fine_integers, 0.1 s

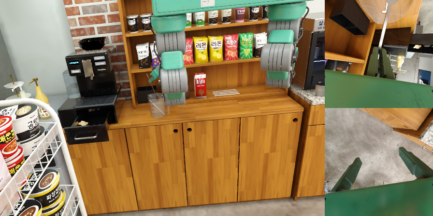R 281 -420 257, 1 0 -100, 59 -80 1, 104. L 537 354 210, 46 58 -67, -81 59 -3, 7. Base. Camera -1057 312 719, 91 -1 -40, -5 -99 -9
28099,-41976,25686,29796,9819,178,10400,53678,35419,20983,-10741,20849,4354,657,0,0,0

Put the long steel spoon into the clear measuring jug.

28115,-41959,25667,29795,9819,181,10400,53704,35184,16778,-9923,21296,4311,107,-1,-4,2
